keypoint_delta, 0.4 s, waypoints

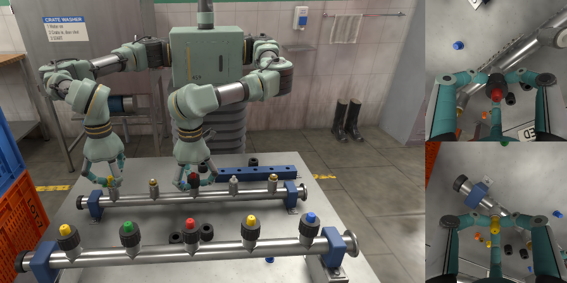R -277 445 577, 0 100 0, 98 0 21, 17, tips 0 -18 133, 13 7 133, -15 7 133. L -59 462 587, 0 100 1, 99 0 -12, 31, tips 0 25 133, 20 -12 133, -20 -11 133. Base. Camera 549, -1 49 87, 100 1 0

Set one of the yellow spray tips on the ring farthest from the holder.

R498469504481501496518501504t500493500i510506500m492505500 L499500500473500480531500520t500493496i491506494m510506494 B500500500
